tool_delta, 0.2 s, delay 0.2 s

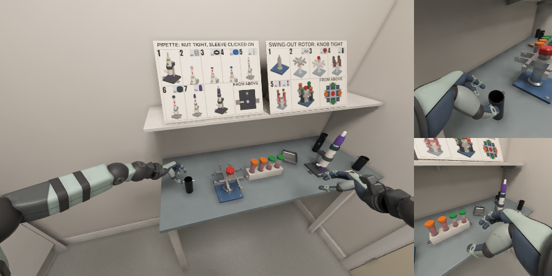R 399 391 296, -53 69 50, 69 1 72, 47, tips 12 10 104, 20 69 105, 5 69 106, -8 34 56. L -111 504 413, 64 77 -8, -14 1 -99, 31, tips 12 -9 105, 13 -70 105, 5 -37 62, -8 -34 56. Base. Head -12 35. Camera 610, 0 58 82, 100 0 0

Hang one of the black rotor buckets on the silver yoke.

R500500500500500500501t500500500i501501500m500501499r500500499 L500501528500499500489t500491500i500508500m499500500r500500501 B500500500 E500501
